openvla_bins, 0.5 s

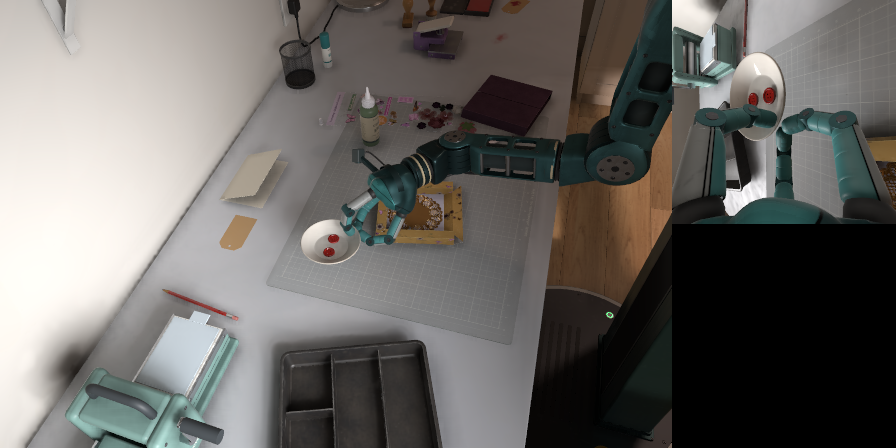R 33 23 1013, -60 73 31, 65 23 73, 5, tips 0 -18 138, 6 3 134, -7 4 134. Camera 1596, -11 -65 -75

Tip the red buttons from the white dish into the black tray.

99 171 82 152 104 91 0 128 128 128 128 128 128 128 128 128
